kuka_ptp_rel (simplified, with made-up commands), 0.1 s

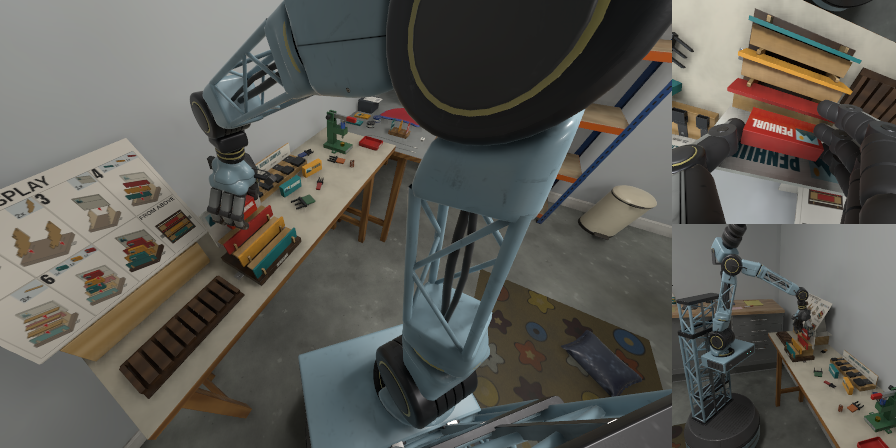R joints -10 7 22 110 1 54 -118, 549 310 1046, 10 14 -99, -86 51 -2, 84, tips 0 -60 176, 30 48 178, 0 48 178, -30 56 178. Torso joints 358. Base. Camera 16 182 1508, 65 -18 -74, -27 -96 0

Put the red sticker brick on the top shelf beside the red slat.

GRIP(69.3)
